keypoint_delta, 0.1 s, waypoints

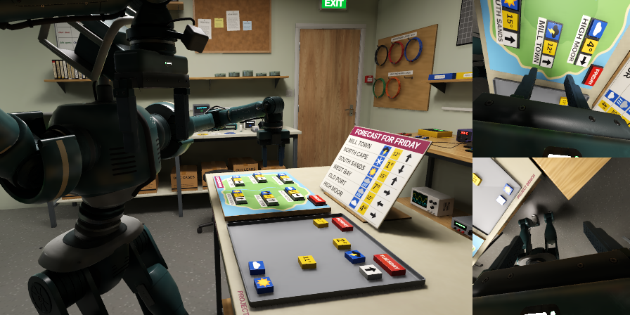R -117 67 455, 0 100 0, -40 0 -92, 110. L 129 263 1072, 0 100 0, 99 0 16, 50. Base. Camera 433, 0 22 98, 100 2 0

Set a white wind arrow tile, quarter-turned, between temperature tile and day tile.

done
